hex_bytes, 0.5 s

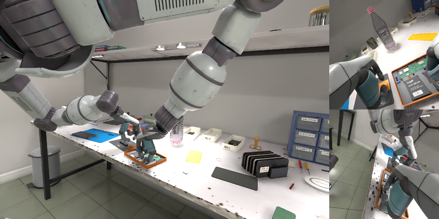R -74 337 676, -3 100 5, -61 -6 79, 3, tips 24 41 133, 27 75 135, 9 54 93. L -169 312 837, 2 100 2, -63 2 -77, 6, tips 24 -39 133, 26 -77 135, 8 -55 93. Base. Camera 362, 1 16 99, 100 -4 0

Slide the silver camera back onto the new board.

7B88A687A8007F9864F7A800800800800800800800800800800800800800800800F25800800800800800800800800800800800800
